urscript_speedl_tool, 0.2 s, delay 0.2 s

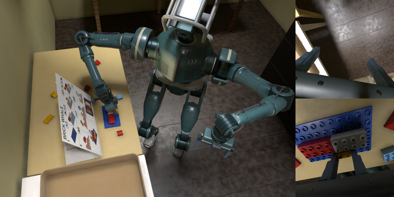R -144 1261 829, 28 96 6, -21 0 98, 31. L 300 941 435, 0 100 0, 94 0 -33, 110. Base. Camera 1292, 3 81 59, 100 -4 0

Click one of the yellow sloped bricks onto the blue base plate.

speedl(in_tool([0.001, 0.000, 0.002, 0.00, 0.00, 0.00]), a=5) # right
rq_move(252) # right
speedl(in_tool([0.000, 0.000, 0.000, 0.00, 0.00, 0.00]), a=5) # left
rq_move(0) # left
set_base([0.000, 0.000, 0.00])
